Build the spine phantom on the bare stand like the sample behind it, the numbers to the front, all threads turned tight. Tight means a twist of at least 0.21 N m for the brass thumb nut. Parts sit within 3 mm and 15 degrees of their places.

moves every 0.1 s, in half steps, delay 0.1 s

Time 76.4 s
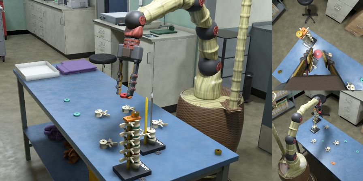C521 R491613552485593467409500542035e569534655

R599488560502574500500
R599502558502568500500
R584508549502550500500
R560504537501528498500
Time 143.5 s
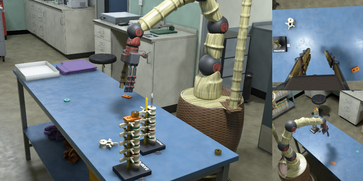C521 R484642637483598489448501586057e581527686

R386518596
R385518594
R387518594
R387520594
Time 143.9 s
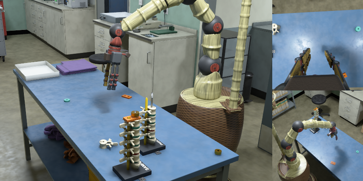C521 R461646655483598489449501586057e565532687

R388518596
R386518596
R388518596500502502500
R385520594
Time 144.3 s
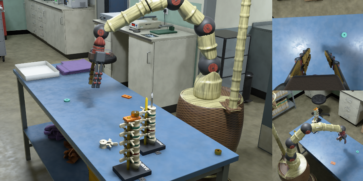C521 R439650673483598489449501586057e547540691

R387520594
R387520594
R392524590
R415552572
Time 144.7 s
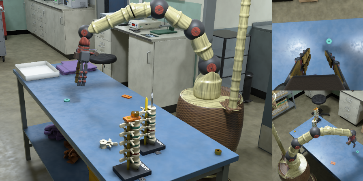C521 R416654691484598489449501586057e528553698

R442580547
R469588518
R482572500
R489560490
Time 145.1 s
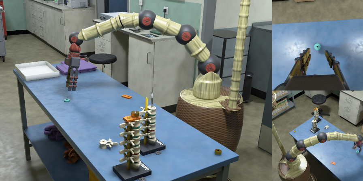C521 R403668702484598489449502586056e515568703

R488554486
R486548485
R488540486
R494522491
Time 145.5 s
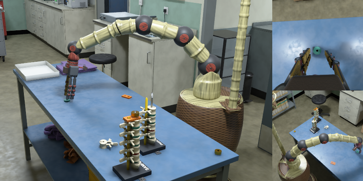C521 R400679699483598489449501586057e511575702

hold
hold
hold
hold
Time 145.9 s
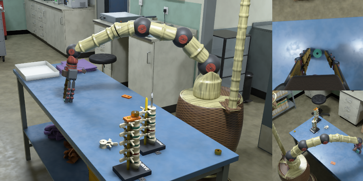C521 R399683698482598489449500586057e510577702

hold
hold
R503496495
R505496495
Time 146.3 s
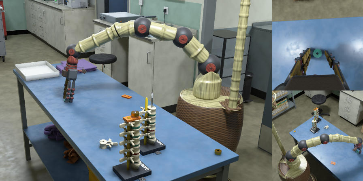C521 R399683698482598489449500586057e510577702

hold
hold
hold
R502496500500500500466
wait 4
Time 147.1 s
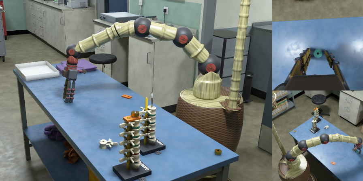C521 R399683698483598489449501586056e510577702

hold
hold
hold
hold
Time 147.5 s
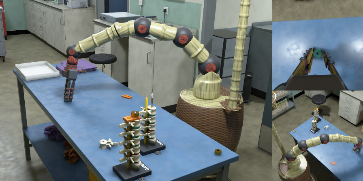C521 R399683698483598489449501586035e510577702

hold
hold
hold
R503470497
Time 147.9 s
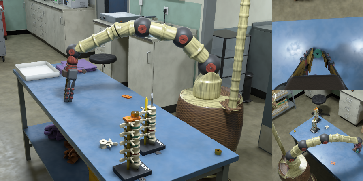C521 R399683698483598489449501586034e510577702

R509442494
R523410476
R543402457
R565408430502502500500
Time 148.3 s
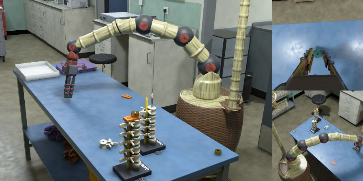C521 R400674696482598489449501586034e513572701

R581424412
R591438400
R592442397
R592444397
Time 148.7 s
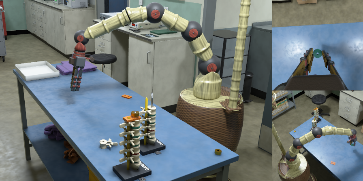C521 R415658680481598490450499587034e527555693

R594444397
R595444399
R593444399
R593444399
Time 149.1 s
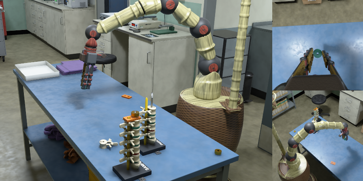C521 R433647660481598490450499587034e544542686

R593444399
R593442399
R593442399
R591442400
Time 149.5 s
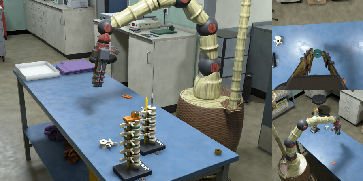C521 R452637640482598490450499587034e558534680

R591444401
R591444401
R593444401
R593442399
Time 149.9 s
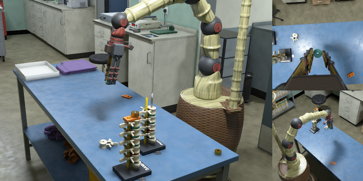C521 R470626620482598490450499587034e571529677

R593442399500498500500
R593444399
R592448397
R594456397498500499500
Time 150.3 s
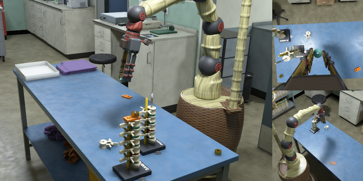C521 R489616600481598491450498586034e579527674

R594466397
R593480399
R584488407
R567498428
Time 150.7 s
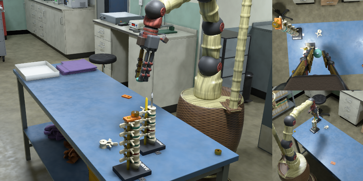C521 R507609579481598490450499586034e584526669

R546498452
R523500478
R509496494
R502496501
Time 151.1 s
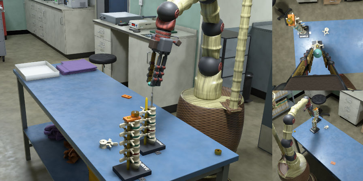C521 R517609568482598490450499586034e585528664

hold
hold
hold
hold
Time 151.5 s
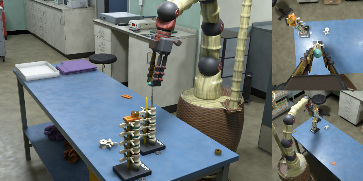C521 R518609567482598490450500586034e585528664

R501496506
hold
hold
R501496504
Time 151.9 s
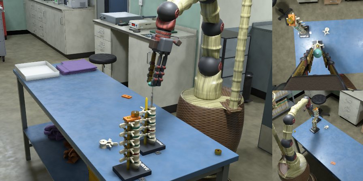C521 R518609568482598490450500586034e585527664

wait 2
R501514504
R501530504
R501536504
R502526501
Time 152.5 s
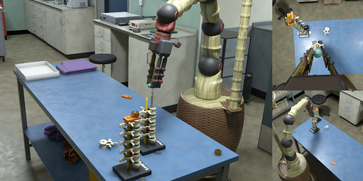C521 R517612568482598490450500586034e585528664

R503518503
R503514503
R501510504
R501508504
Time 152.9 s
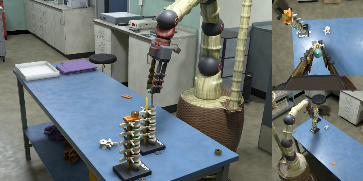C521 R517617568482598490450500586034e584528663

R500504502
hold
hold
Re499510496
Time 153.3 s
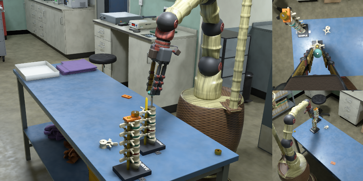C521 R517619568482598490450500586034e584529663

hold
R503496503
hold
R503508503
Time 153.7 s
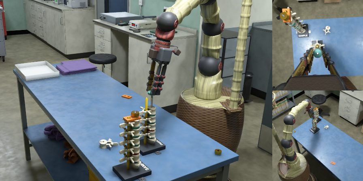C521 R517619568482598490450500586034e584529663

R501532504
R501554504
R500564502
R502554501
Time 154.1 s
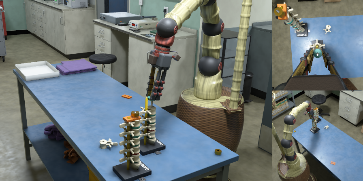C521 R517627568482598490450500586034e584530662

R502536501
R503518503
hold
hold
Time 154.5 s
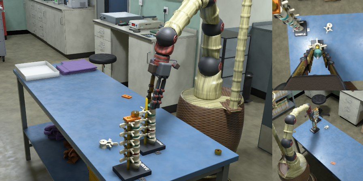C521 R517634568482598490450500586034e582532660

R501498504
hold
R500498502500500500514
hold
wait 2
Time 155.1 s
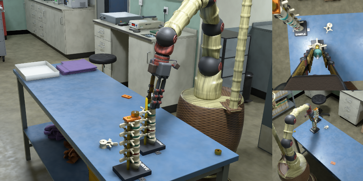C521 R517634568482598490450500586035e582532660

hold
hold
hold
hold
hold
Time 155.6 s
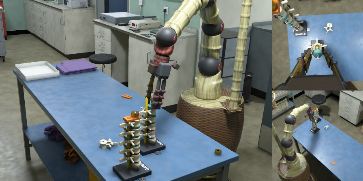C521 R517634568482598490450500586048e582532660

R522484515500500500513
R545472532
R560460559500498500500
R549460581500490500500
R496482585500468500500
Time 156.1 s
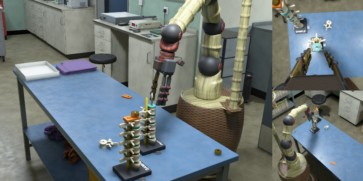C521 R524631573482598490449500586055e588529667

R441508580500444498500
R411526567501428498500
R413526558501422498500
R425520555500422500500
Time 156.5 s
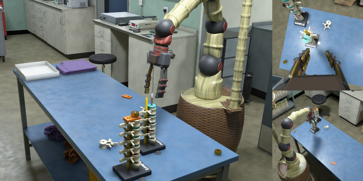C521 R517630589487598484424501565061e588526676

R429516556500422502500
R428516551499422502500
R427520545500420502500
R430522532500420502500
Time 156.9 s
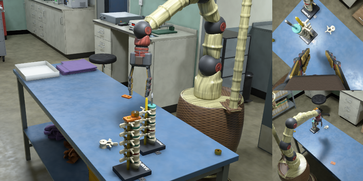C521 R502635599497598479401501517061e579529676

R433522521500422502500
R438522507500422500500
R442522498500422500500
R444522483499422502500
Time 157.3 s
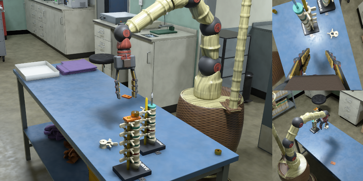C521 R487640603508598481407501463061e564535671

R448522472499422502500
R452522456498422500500
R454524445498422500500
R457526434498422500500
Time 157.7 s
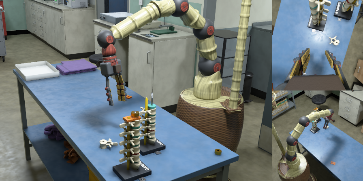C521 R476645598517598488440501420061e549545661

R459526426499424502500
R457524416499428502500
R455528410498432500500
R459552417498450500500
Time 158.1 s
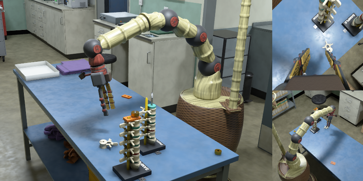C521 R467651583521598498489501401061e536562646

R469582431498472500500
R484590461
R500578484
R510562500
